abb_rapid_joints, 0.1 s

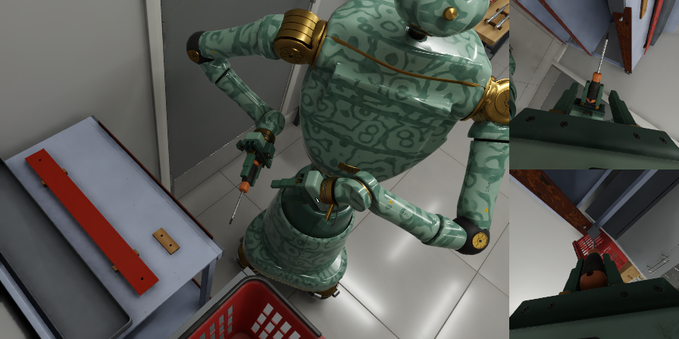R joints -16 61 -67 128 -64 -92 83, 254 -252 925, 100 2 -8, -8 51 -85, 33. L joints 51 15 -77 114 71 -61 107, 299 -153 984, -5 -80 -60, 7 -60 79, 56. Torso joints 379. Base. Camera 870 -167 1838, -58 -7 -81, -31 94 14
T_ROB_R: MoveAbsJ [-15.8,60.6,-66.9,127.7,-63.9,-92.2,83.1], vmax, fine, tool0;
T_ROB_R: g_MoveTo 32.5;
T_ROB_L: MoveAbsJ [51.4,15.0,-77.1,114.4,71.4,-61.3,107.1], vmax, fine, tool0;
T_ROB_L: g_MoveTo 56.3;
Set_torso [379.4];
Set_base [0.0,0.0,0.0];

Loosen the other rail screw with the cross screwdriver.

T_ROB_R: MoveAbsJ [-15.4,60.2,-67.0,128.6,-64.0,-91.3,87.9], vmax, fine, tool0;
T_ROB_R: g_MoveTo 0.0;
T_ROB_L: MoveAbsJ [49.4,9.4,-78.6,109.9,66.7,-61.0,108.3], vmax, fine, tool0;
